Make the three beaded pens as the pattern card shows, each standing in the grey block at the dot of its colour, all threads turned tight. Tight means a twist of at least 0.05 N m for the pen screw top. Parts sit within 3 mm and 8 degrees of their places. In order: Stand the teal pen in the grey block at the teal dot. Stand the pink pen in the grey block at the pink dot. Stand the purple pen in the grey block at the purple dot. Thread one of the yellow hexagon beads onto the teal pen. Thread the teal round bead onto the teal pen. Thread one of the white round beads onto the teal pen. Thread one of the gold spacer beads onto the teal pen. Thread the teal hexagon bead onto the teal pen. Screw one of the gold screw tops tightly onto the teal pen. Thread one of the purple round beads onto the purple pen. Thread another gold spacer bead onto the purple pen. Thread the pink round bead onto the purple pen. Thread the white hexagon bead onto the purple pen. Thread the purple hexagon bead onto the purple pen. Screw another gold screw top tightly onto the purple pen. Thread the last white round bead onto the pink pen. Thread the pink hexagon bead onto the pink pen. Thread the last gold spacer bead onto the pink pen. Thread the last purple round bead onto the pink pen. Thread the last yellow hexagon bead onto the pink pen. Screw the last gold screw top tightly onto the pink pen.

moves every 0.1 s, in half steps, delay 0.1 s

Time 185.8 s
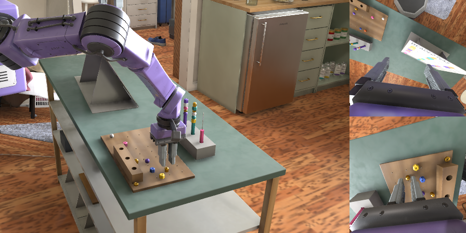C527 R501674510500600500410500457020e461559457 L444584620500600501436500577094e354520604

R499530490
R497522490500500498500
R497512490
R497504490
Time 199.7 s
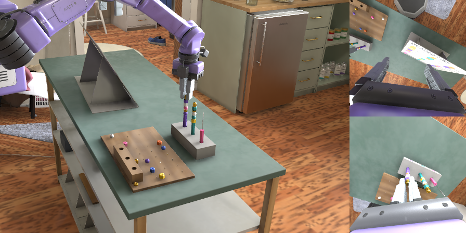C527 R515644569500600500588500452012e447544526 L444584620500600501436500577094e354520604

hold
R473518478497452507510
R473518480499402506500
R471518480499360506500
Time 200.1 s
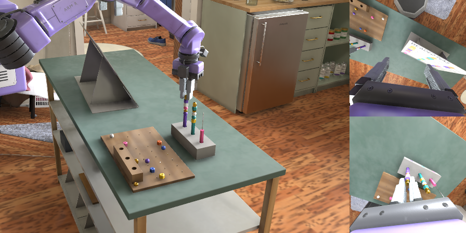C527 R515643569500600500592500462022e448544526 L444584621500600501436500577094e354520604

R471518480499344506500
R471518480497340508500
R471518482497338508500
R471518484497338508500
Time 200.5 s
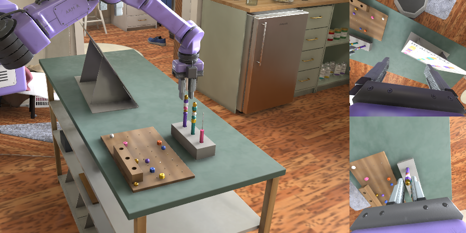C527 R515643569500600500585500553022e452544520 L444584621500600501436500577094e354520604

R469518484499336508500
R469518484499336506500
R469518482497336507500
R467518484497336507500e538574495
